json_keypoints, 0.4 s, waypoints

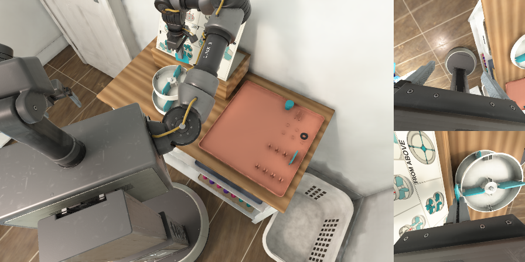R 518 -389 235, 0 0 -100, -70 72 0, 3. L 371 110 312, 0 0 -100, 0 -100 0, 110. Base. Camera -242 -226 1003, 44 -11 -89, -35 -93 -6
{"right": {"points": [518.2, -388.9, 354.7, 526.3, -397.4, 234.7, 510.4, -381.2, 234.7]}, "left": {"points": [371.4, 109.8, 432.0, 371.5, 44.9, 312.0, 371.3, 174.9, 312.1]}, "base": [0.0, 0.0, 0.000]}

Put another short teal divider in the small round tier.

{"right": {"points": [505.6, -299.3, 360.1, 512.4, -306.8, 240.1, 498.7, -292.3, 240.1]}, "left": {"points": [371.0, 109.8, 432.0, 371.2, 44.7, 312.0, 371.0, 174.7, 312.0]}, "base": [0.0, -0.1, 0.000]}
